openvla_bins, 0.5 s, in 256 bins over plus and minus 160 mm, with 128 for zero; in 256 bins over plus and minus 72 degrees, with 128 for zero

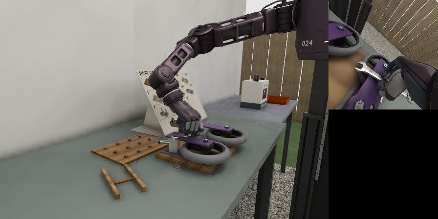R 79 84 696, 1 97 24, 82 13 -56, 4, tips 15 26 90, 15 48 92, 5 38 53, -9 36 47, -18 35 43. Base. Camera 307, 1 -98 -21

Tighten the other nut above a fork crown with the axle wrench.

128 134 129 128 128 128 0 128 128 128 128 128 128 128 128 128 128 128 128 128 128 128 128 128 128
